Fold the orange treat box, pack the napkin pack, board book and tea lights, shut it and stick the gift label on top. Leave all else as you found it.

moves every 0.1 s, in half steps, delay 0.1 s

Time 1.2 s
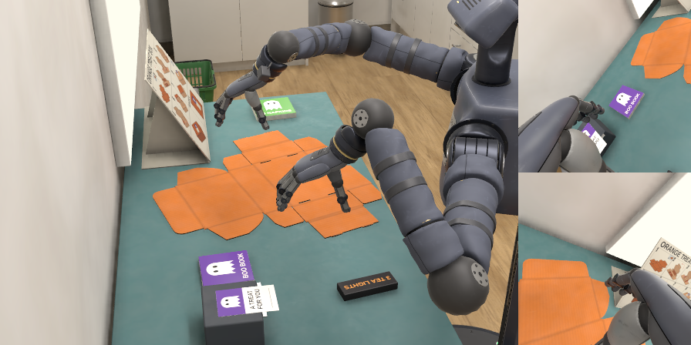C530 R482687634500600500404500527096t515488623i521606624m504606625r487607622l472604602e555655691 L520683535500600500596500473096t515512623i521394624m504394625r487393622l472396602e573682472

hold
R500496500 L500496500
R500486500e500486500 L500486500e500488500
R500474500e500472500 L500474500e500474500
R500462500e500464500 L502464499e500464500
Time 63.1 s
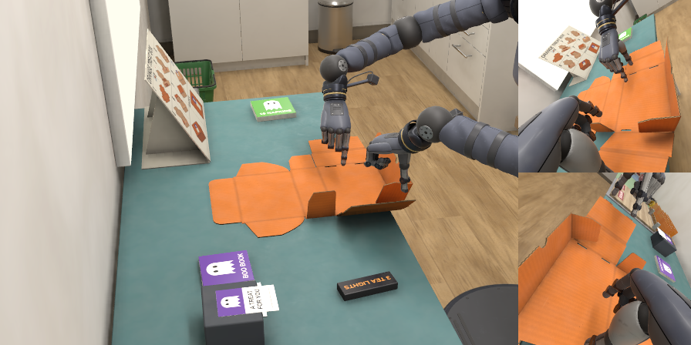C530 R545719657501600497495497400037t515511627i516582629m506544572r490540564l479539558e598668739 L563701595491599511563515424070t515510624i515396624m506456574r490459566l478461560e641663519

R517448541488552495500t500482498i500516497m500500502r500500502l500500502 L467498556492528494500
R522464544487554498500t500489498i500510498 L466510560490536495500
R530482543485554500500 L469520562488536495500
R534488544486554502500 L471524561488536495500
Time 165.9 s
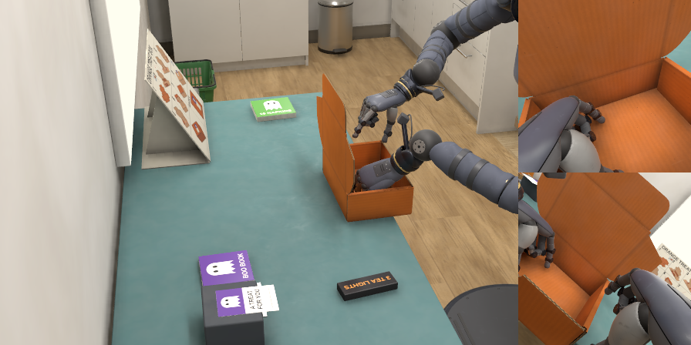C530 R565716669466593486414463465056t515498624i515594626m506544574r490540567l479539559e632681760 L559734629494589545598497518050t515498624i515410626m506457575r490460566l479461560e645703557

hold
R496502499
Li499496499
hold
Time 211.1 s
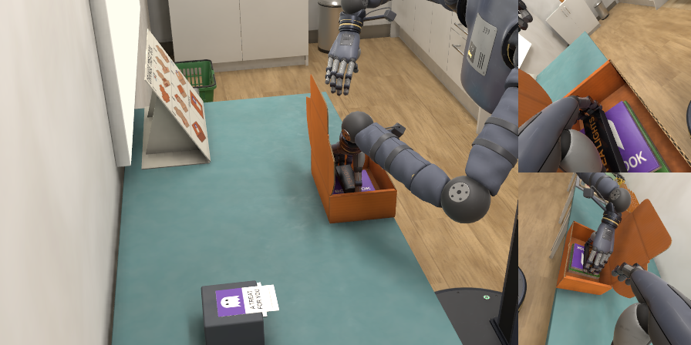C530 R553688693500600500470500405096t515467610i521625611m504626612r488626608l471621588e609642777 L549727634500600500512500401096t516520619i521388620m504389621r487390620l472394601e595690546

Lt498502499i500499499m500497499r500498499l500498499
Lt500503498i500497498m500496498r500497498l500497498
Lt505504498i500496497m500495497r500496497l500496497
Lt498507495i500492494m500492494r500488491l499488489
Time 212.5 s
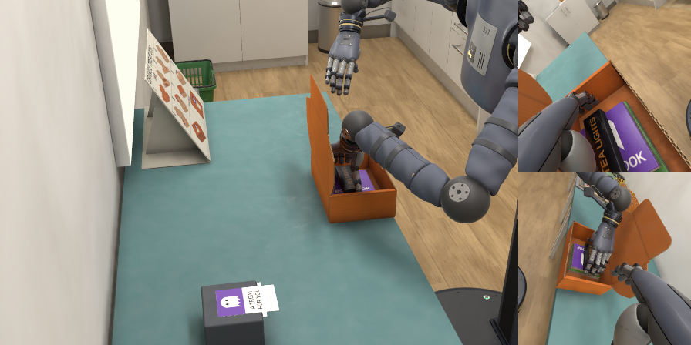C530 R553688693500600500470500405096t515467610i521625611m504626612r488626608l471621588e609642777 L549724633500600500512500401096t515530612i521377613m504377614r487376611l471382591e594689546

L518430455499490498500
L523446430499486498500
L528458414500482500500
L532464407500480500500
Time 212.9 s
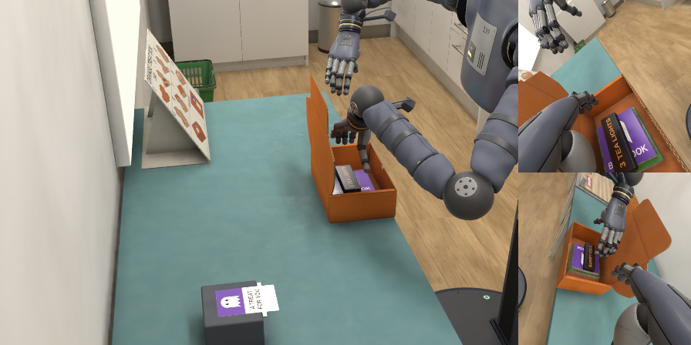C530 R553688693500600500470500405096t515467610i521625611m504626612r488626608l471621588e609642777 L552707624500600500519500402096t515530612i521377613m504377614r487376611l471381591e595682537

L533464408499480498500
L533464408499480498500
L531462409500480500500
L531462409500480500500
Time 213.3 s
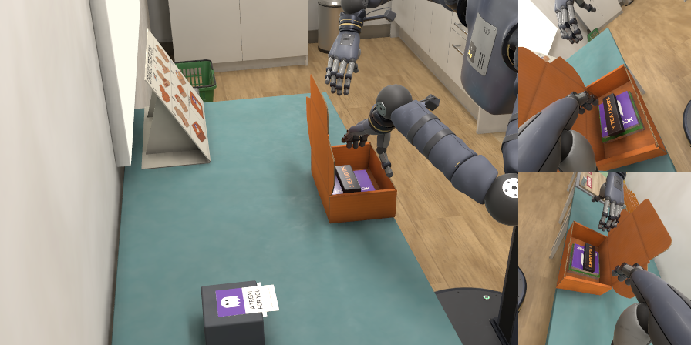C530 R553688693500600500470500405096t515467610i521625611m504626612r488626608l471621588e609642777 L559699604500600500534500406096t515530612i521377613m504377614r487376611l471381591e611673520

L531464411499480498500
L527468418499482498500
L523474430499484498500
L516482449499488498500
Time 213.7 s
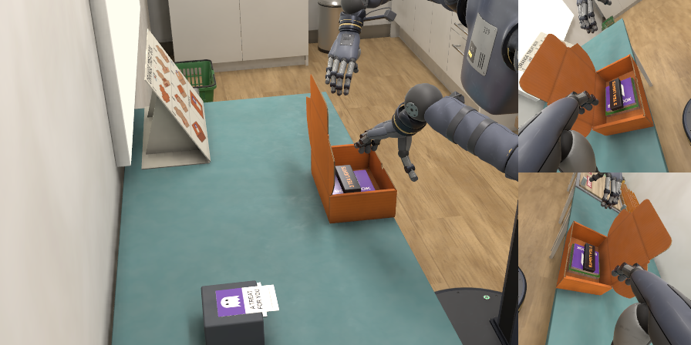C530 R553688693500600500470500405096t515467610i521625611m504626612r488626608l471621588e609642777 L566691584500600500548500412096t515530612i521377613m504377614r487376611l471381591e630655507

L510488470500494500500
L504494486
hold
hold
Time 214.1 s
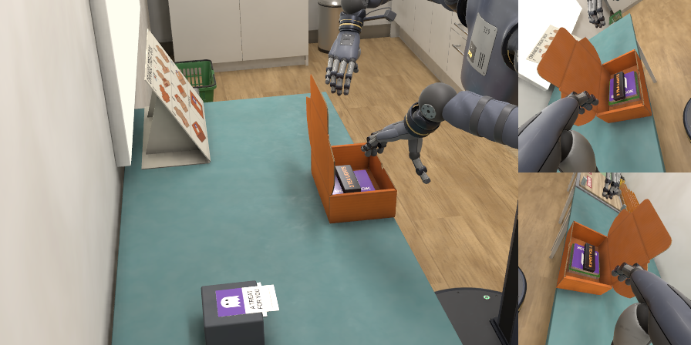C530 R553688693500600500470500405096t515467610i521625611m504626612r488626608l471621588e609642777 L568688577500600500553500415096t515530612i521377613m504377614r487376611l471381591e639641503

hold
B495500500
B483500500
R504498501 B468500500
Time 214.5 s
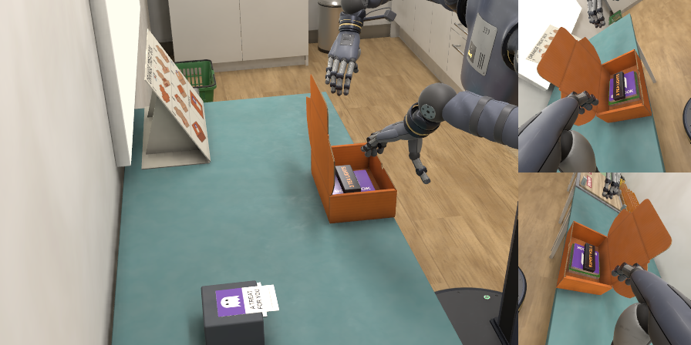C530 R553688693500600500470500405096t515467610i521625611m504626612r488626608l471621588e609642777 L568688577500600500553500415096t515530612i521377613m504377614r487376611l471381591e640641504

B456500500
B452500500
B456500500
B468500500
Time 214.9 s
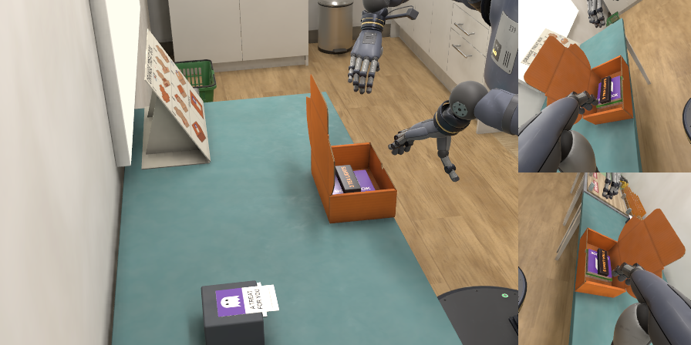C530 R571688695500600500470500405096t515467610i521625611m504626612r488626608l471621588e626642779 L586688578500600500553500415096t515530612i521377613m504377614r487376611l471381591e657641505

B485500500
hold
hold
hold
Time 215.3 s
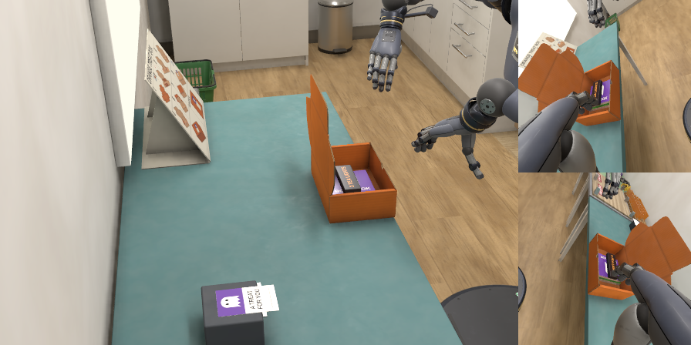C530 R580688696499600500470500405096t515467610i521625611m504626612r488626608l471621588e635642780 L595688579500600500553500415096t515530612i521377613m504377614r487376611l471381591e665641506

hold
hold
hold
hold
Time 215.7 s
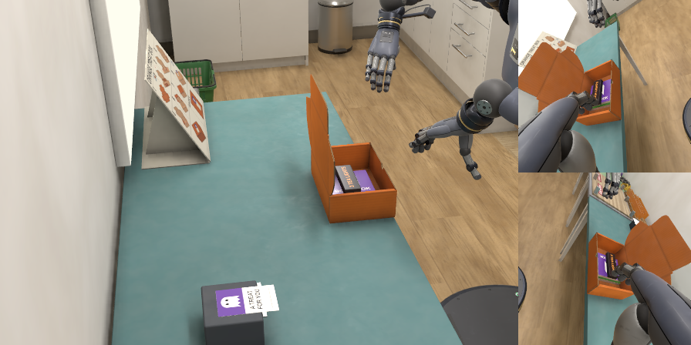C530 R579688695500600500470500405096t515467610i521625611m504626612r488626608l471621588e635642780 L595688579500600500553500415096t515530612i521377613m504377614r487376611l471381591e665641506

hold
Lt500499502i499502502m500504501
Lt500495505i497506506m500528504r500515505l500502502
Lt500489508i495512509m500563489r500556501l501528514
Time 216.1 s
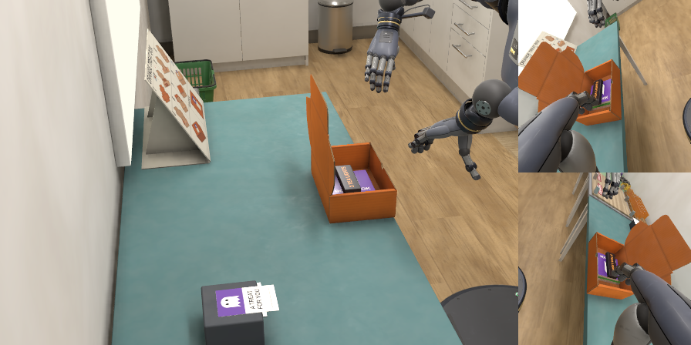C530 R579688695500600500470500405096t515467610i521625611m504626612r488626608l471621588e635642780 L594688579500600500553500415096t515529613i521378613m504378614r487376611l471381591e665641506

Lt502486508i495515508m502568465r502574476l506566505
Lt501488505m503544459r503559453l508573472
Lt499493502r503526461l505545455
Lt499497501i500502501l502513468
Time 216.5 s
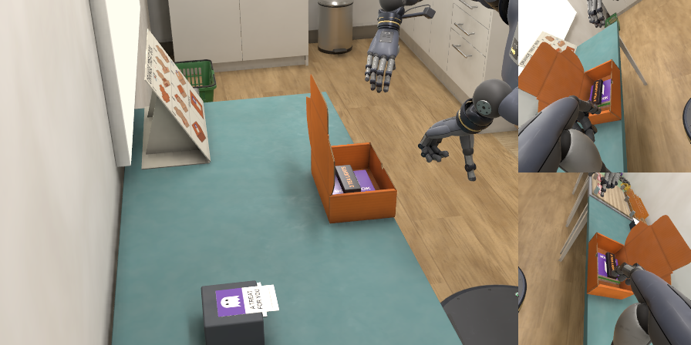C530 R579688695500600500470500405096t515467610i521625611m504626612r488626608l471621588e635642780 L594688579500600500553500415078t516515622i515392623m506453585r489454588l476449594e665641506

Lm500501497l500500488
Lr500500498l500499497
Rt500501500 Lr500500498l501500498
Rt500503503i498496504m500489504r500496502 Lr500500498l501500499
